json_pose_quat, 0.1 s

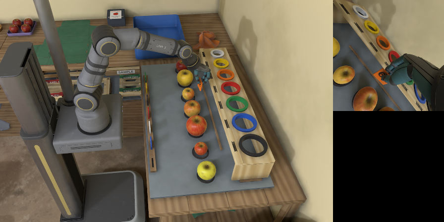R 541 108 176, -5 -1 -100, 99 16 -5, 1, tips 13 32 104, 18 45 105, 4 45 105. Base. Camera 279 -925 1028, 7 71 -70, 99 -10 0
{"arm": {"position": [0.541, 0.108, 0.176], "rotation": [0.016, -0.649, -0.761, 0.017], "gripper": 0.001, "thumb": [0.013, 0.032, 0.104], "index": [0.018, 0.045, 0.105], "middle": [0.004, 0.045, 0.105]}, "base": [0.000, 0.000, 0.000]}

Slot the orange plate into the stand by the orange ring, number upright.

{"arm": {"position": [0.571, 0.148, 0.187], "rotation": [-0.003, -0.685, -0.729, -0.008], "gripper": 0.000, "thumb": [0.014, 0.042, 0.101], "index": [0.017, 0.039, 0.103], "middle": [0.004, 0.041, 0.102]}}
